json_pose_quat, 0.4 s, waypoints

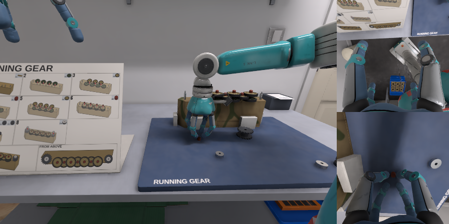R 378 -419 845, 0 0 -100, -15 99 0, 25, tips 0 -19 123, 19 0 123, 0 19 123, -19 0 123. L 416 -52 1112, 0 0 -100, 0 -100 0, 126, tips 0 73 123, 73 0 123, 0 -73 123, -73 0 123. Base. Head -43 21. Camera 145 -63 1077, 68 -64 -36, -68 -73 0
{"right": {"position": [0.378, -0.419, 0.845], "rotation": [0.000, -0.075, 0.997, 0.002], "gripper": 0.025, "thumb": [0.000, -0.019, 0.123], "index": [0.019, 0.000, 0.123], "middle": [0.000, 0.019, 0.123], "ring": [-0.019, 0.000, 0.123]}, "left": {"position": [0.416, -0.052, 1.112], "rotation": [0.000, -1.000, 0.000, 0.001], "gripper": 0.126, "thumb": [0.000, 0.073, 0.123], "index": [0.073, 0.000, 0.123], "middle": [0.000, -0.073, 0.123], "ring": [-0.073, 0.000, 0.123]}, "base": [0.000, 0.000, 0.000], "head": [-0.749, 0.366]}

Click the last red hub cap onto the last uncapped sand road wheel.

{"right": {"position": [0.375, -0.422, 0.841], "rotation": [0.001, -0.076, 0.997, 0.002], "index": [0.019, 0.000, 0.122], "middle": [0.000, 0.019, 0.122]}, "left": {"position": [0.415, -0.052, 1.112]}}
